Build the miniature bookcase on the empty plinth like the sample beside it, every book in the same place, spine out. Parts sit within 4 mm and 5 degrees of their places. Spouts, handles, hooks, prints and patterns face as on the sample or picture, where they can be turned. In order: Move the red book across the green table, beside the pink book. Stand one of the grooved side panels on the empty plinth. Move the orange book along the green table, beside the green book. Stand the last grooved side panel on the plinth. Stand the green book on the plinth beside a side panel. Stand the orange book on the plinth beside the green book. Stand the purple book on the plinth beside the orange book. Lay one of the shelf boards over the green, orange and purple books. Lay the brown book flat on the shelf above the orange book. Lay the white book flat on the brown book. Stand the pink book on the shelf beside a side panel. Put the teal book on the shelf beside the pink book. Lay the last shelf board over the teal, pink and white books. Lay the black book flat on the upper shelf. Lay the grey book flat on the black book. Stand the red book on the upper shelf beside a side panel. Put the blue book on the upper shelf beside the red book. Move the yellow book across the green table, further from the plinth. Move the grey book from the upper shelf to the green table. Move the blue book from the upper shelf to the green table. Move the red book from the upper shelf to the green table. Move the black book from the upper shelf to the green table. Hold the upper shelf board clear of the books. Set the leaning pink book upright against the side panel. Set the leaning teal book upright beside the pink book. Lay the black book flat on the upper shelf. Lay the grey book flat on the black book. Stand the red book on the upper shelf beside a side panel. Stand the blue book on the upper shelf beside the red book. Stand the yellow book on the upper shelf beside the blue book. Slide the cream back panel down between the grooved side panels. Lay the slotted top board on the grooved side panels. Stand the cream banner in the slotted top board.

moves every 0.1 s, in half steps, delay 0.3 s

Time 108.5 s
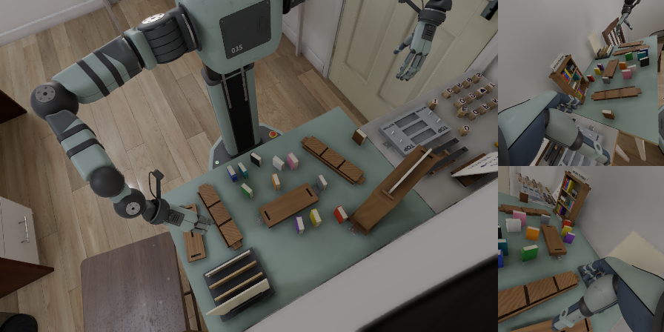C563 R447689307514595528589500454074t513490603i515589604m504564600r490568602e379616354 L596659409469595504512500599080t513510603i518411604m503411605r489410602e593623489

Rr500500495
R503498504t500502501i500498501
R514500503500502500500t500505501i500494501m500500499
R530500502500506500500t500508501i500491501
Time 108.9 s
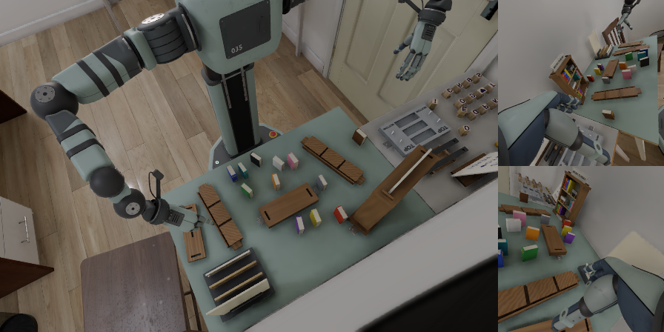C563 R447689307514595528589500454060t513489603i513588604m505537564r491534559e379616354 L596659409469595504512500599080t513510603i518411604m503411605r489410602e593623489

R556504505497512501500t500511501i500490500
R582506507496516503500t500510501i500496500
R604506509496520503500i500496500
R617506509497524501500t500498499
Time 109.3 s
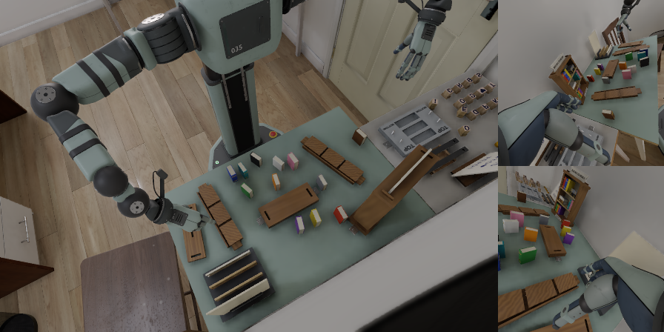C563 R450689307514595528588501452054t513493604i513581606m505537563r491534555e380616353 L596659409469595504512500599080t513510603i518411604m503411605r489410602e593623489

R623506510497524501500t500505501i500487500m500500499r500500499
R623508510496524503500t500498499i500499500m499500500r501500500e590500445
R621508509496524503500t500501499i500501500m500500501r500500501
R623508510497524501500m500500501r500500501
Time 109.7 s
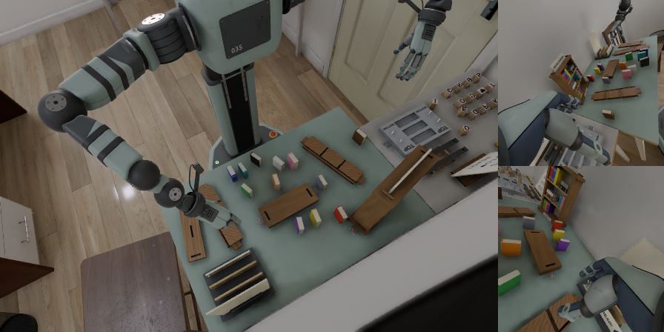C563 R468691308516596524581501442041t513503605i513576605m505537562r491534555e390614344 L596659409469595504512500599080t513510603i518411604m503411605r489410602e593623489

R622506508497524501500t500501500i500501500
R620506508496526503500t500512500i500487499m500500498r500500498
R623508510495526502500t500502500i500501500m500500499r500500499e640514487
R621508509495524502500t500508500i500494500e640522501
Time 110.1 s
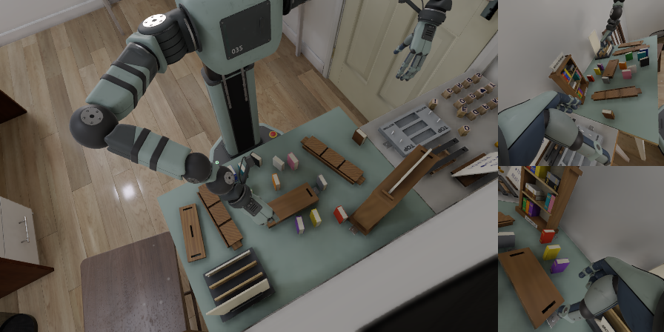C563 R497693310518596519569501428039t513503605i513573606m505537563r492534556e413614333 L596659409469595504512500599080t513510603i518411604m503411605r489410602e593623488

R621510509497524501500t500496500i500507500m500500501r500500501e642522518
R617510509497522501500e639522532
R599518509496520503500e623530542
R575526508497516501500
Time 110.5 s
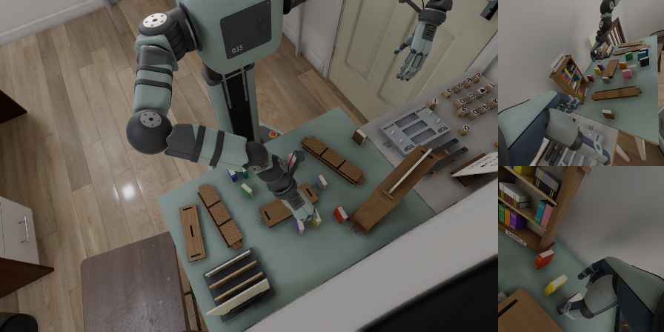C563 R524695312520597513555500416031t513509605i513568606m505537562r492534555e442616330 L597659409469595504512500599080t513510603i518411604m503411605r489410602e593623489

R543528504
R512524502498504499500
R500514500
hold
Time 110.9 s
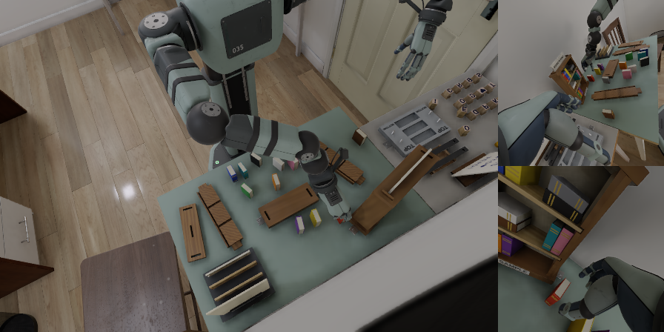C563 R550700314520598509539500408037t513506605i513573605m505537563r492534556e468622338 L597659409469595504512500599080t513510603i518411604m503411605r489410602e593623489

hold
hold
hold
hold
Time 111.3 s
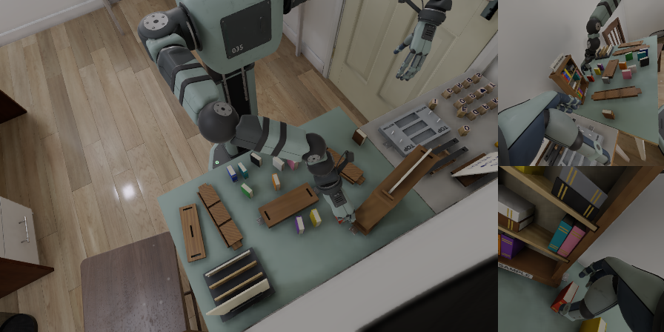C563 R552703313521598508537499407037t513505605i513573605m505537563r492534556e472625340 L596659409469595504512500599080t513510603i518411604m503411605r489410602e593623489

hold
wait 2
R496496500
hold
R495498502
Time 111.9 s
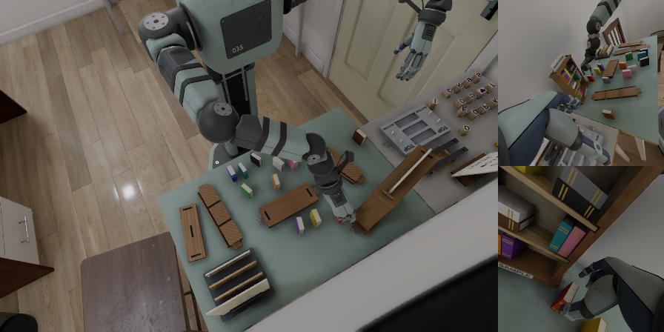C563 R553703313521598507537499407037t513505605i513573605m505537563r492534556e472625340 L596659409469595504512500599080t513510603i518411604m503411605r489410602e593623489

hold
hold
R497506501
R497514501
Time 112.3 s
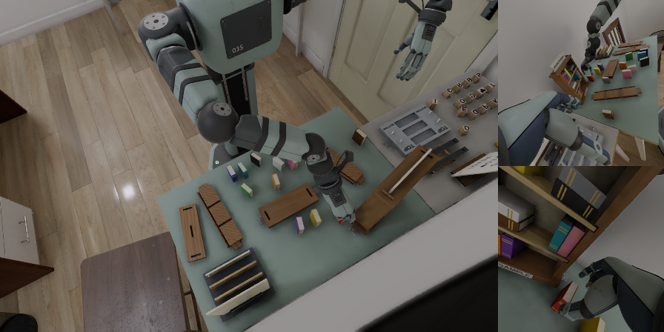C563 R552703313521598507537499407037t513505605i513573605m505537563r492534556e471624340 L597659409469595504512500599080t513510603i518411604m503411605r489410602e593623489

R496524500499498502500
R496528500
R496526503
R497516501500500500500
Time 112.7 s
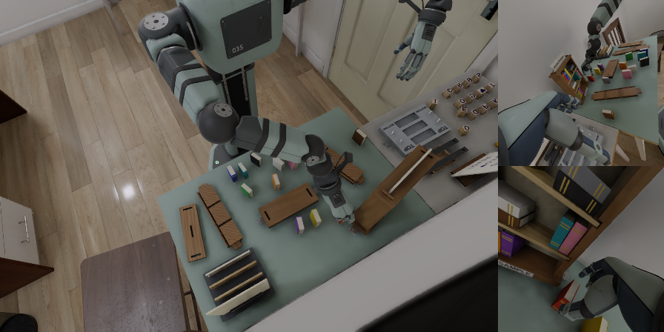C563 R552705313520598507538499407037t513505605i513573605m505537563r492534556e471625340 L597659409469595504512500599080t513510603i518411604m503411605r489410602e593623489

R497508501
hold
hold
hold
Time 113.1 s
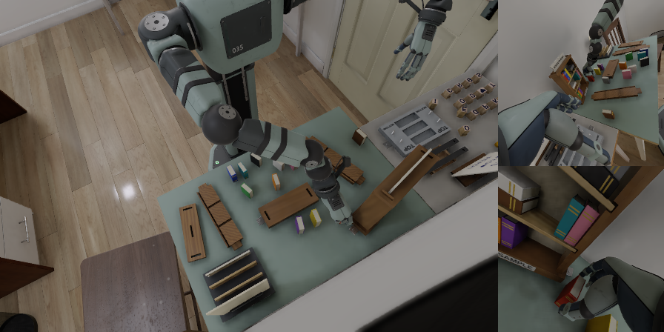C563 R552710313519598507538499408037t513505605i513573605m505537563r492534556e473628341 L597659409469595504512500599080t513510603i518411604m503411605r489410602e593623489

Rt500502500i500497500
Rt500504500i500496500
Ri500495500
Rt500504500i500495500
Rt500503500i500495500
Rt500503500i500495500
Rt500503500i500495500
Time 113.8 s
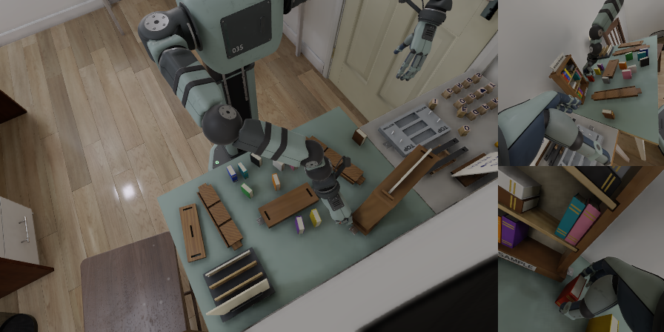C563 R552710313519598507538499408033t513508605i513570605m505537563r492534556e473629341 L597659409469595504512500599080t513510603i518411604m503411605r489410602e593623489

Rt500504500i500495500
Rt500504500i500497500
Rt500503499i500496499
Rt500508499i501491499m500500498r500500498
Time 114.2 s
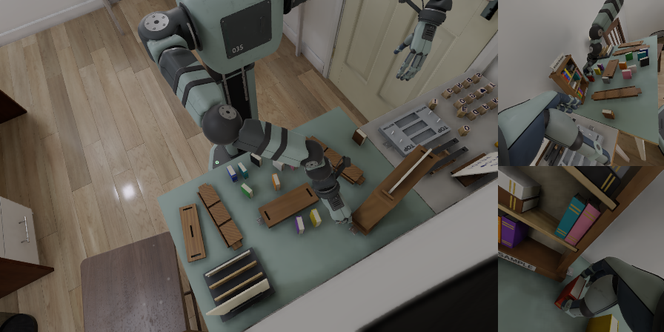C563 R552710313519598507538499408026t513512605i513564606m505537563r492534556e473629341 L597659409469595504512500599080t513510603i518411604m503411605r489410602e593623489

Rt500512498i501487497m500500497
Rr500500497
Rt501515498i501486497m500500497
R496492503m500500497r500500498
R496480503r500500498
R490468511498508495500m500500497r500500498
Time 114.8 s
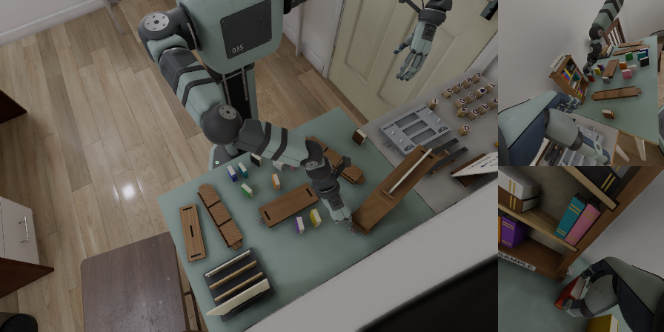C563 R552710313519598507538499408024t513512604i513561605m505537560r492534554e473629341 L597659409469595504512500599080t513510603i518411604m503411605r489410602e593623489

R481458528497520489500
R470450548493532483500m500500498r500500498
R459446566491544475500m500500498r500500498e487508495
R458450573492542473500
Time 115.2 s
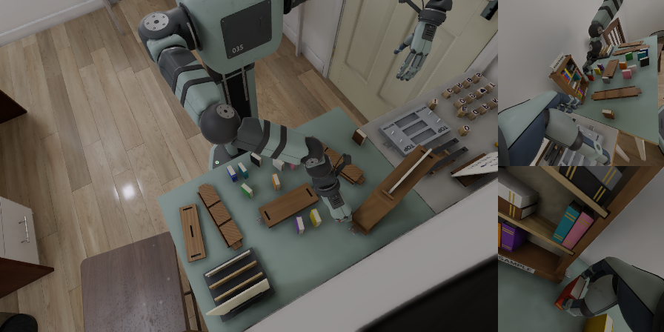C563 R551707314521598506536498407024t513513605i512561605m505537557r492534551e471626340 L597659409469595504512500599080t513510603i518411604m503411605r489410602e593623489

R466464566494526481500m500501498r500501498
R470474561498514487500e524504515
R471482564498506490500e545452521
R468494569504484497500e532416512
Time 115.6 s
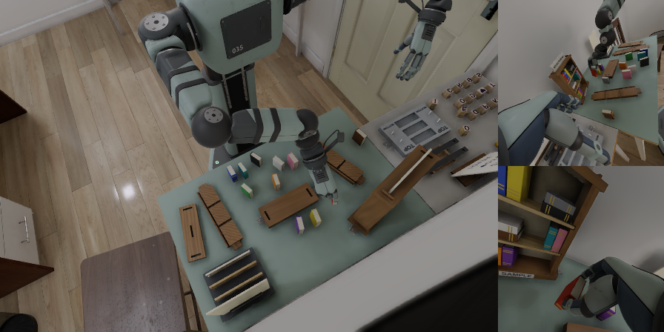C563 R545697325535593495511490401024t513513605i512561605m505537555r492534549e468627338 L596659409469595504512500599080t513510603i518411604m503411605r489410602e593623489

R466512575509462509500r500501499e499422502
R467530580509450521500e496460495
R473542581506448528500e503492499
R484548566501460528500
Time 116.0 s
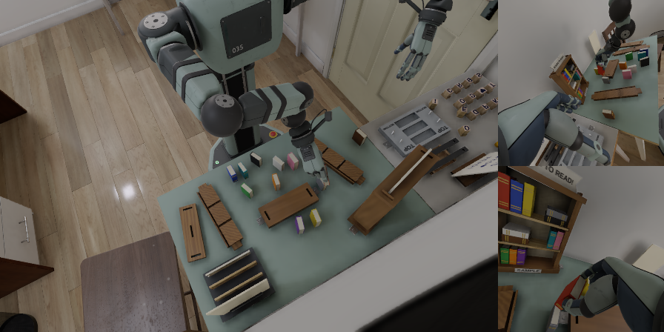C563 R539692341544590493506489401024t513513605i512561605m505538553r492535548e474618341 L597659409469595504512500599080t513510603i518411604m503411605r489410602e593623489

R493552548499474524500
R500542525499486515500
R502530505
R497514496
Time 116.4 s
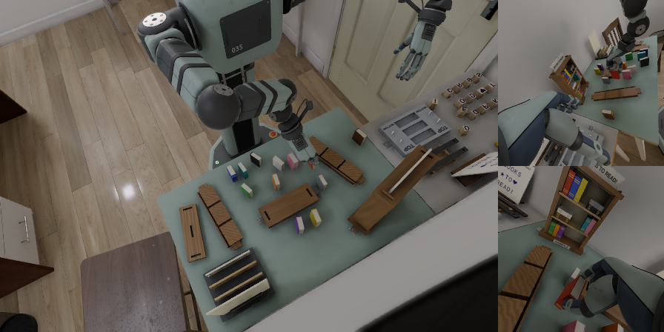C563 R533701357526596509541497409024t513513605i512561605m505538553r492536547e475614342 L596659409469595504512500599080t513510603i518411604m503411605r489410602e593622489

R495504497500500500500
R497498501
hold
hold
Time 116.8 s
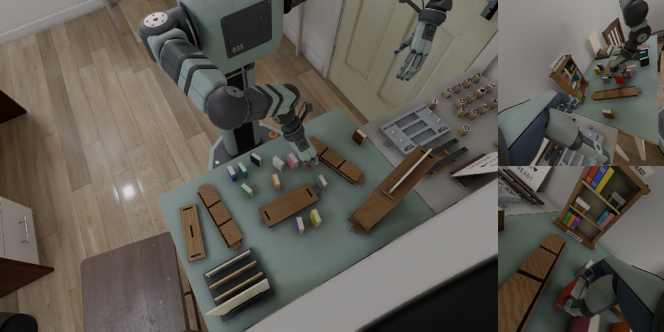C563 R533708360519598510547500412024t513513605i512561605m505538553r492536547e477618344 L597659409469595504512500599080t513510603i518411604m503411605r489410602e593622489

hold
hold
R498500499
R500504500
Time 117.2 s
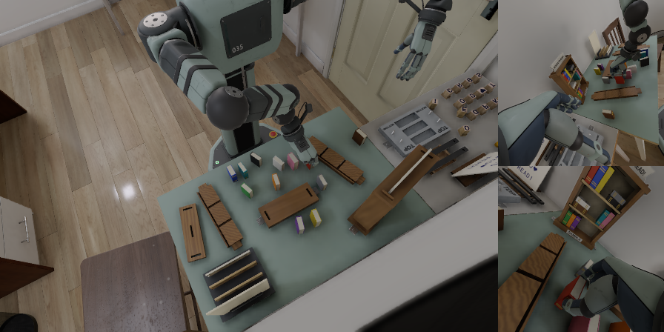C563 R533708360519598510547500412024t513513605i512561605m505538553r492536547e477618344 L597659409469595504512500599080t513510603i518411604m503411605r489410602e593623489

R500508500
R502508501
R502506501
R500504500500502500500
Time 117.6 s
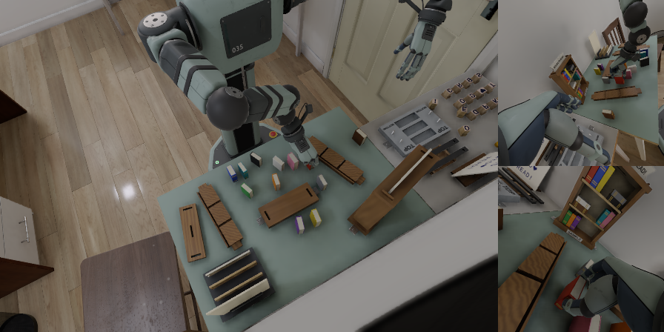C563 R533709360519598510547500412024t513513605i512561605m505538553r492536547e477618344 L596659409469595504512500599080t513510603i518411604m503411605r489410602e593623489

hold
hold
hold
Rt500507499i501493499
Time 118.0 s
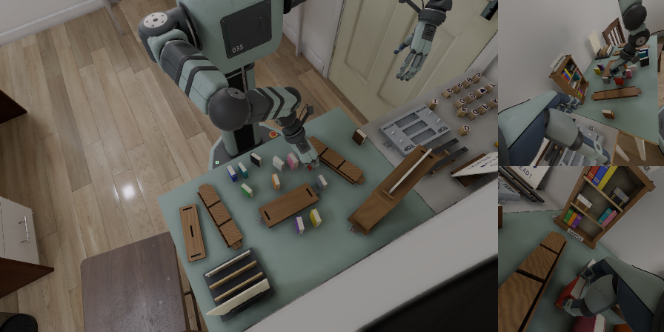C563 R534711360519598509546500411024t513513605i512561605m505538553r492536547e478619344 L597659409469595504512500599080t513510603i518411604m503411605r489410602e593622489

Rt500501500i500499500
Rt500499500i500501500
hold
Rt500499500i500501500
Rt500499500i500501500
Rt500495500i500505500
Rt500493500i500509500m500499504r500499504
Ri500509500m500500505
Rt500497500i501506500m500500505r500499504
Rm500500505r500499505
